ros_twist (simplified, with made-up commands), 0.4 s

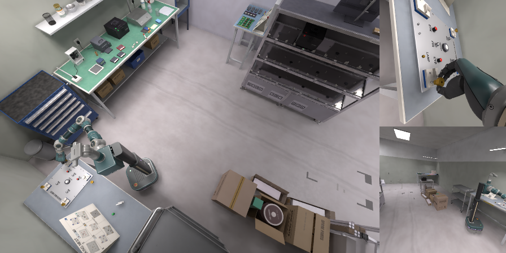R 527 -334 927, 36 -8 -93, 25 97 1, 18, tips 14 29 124, 23 64 125, 6 61 126, -10 43 56, -22 41 51. Base. Camera -443 620 2585, -21 -36 -91, -87 48 1

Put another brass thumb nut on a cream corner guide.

twist: {linear: {x: 0.002, y: 0.001, z: -0.014}, angular: {x: 0.03, y: -0.01, z: 0.00}}
gripper: {position: 0.003}
thumb: {thumb_x: 0.000, thumb_y: 0.000, thumb_z: 0.000}
index: {index_x: 0.000, index_y: 0.000, index_z: 0.000}
middle: {middle_x: 0.000, middle_y: 0.000, middle_z: 0.000}
ring: {ring_x: 0.000, ring_y: 0.000, ring_z: 0.000}
little: {little_x: 0.000, little_y: 0.000, little_z: 0.000}
cmd_vel: {linear: {x: 0.000, y: 0.000}, angular: {z: 0.000}}
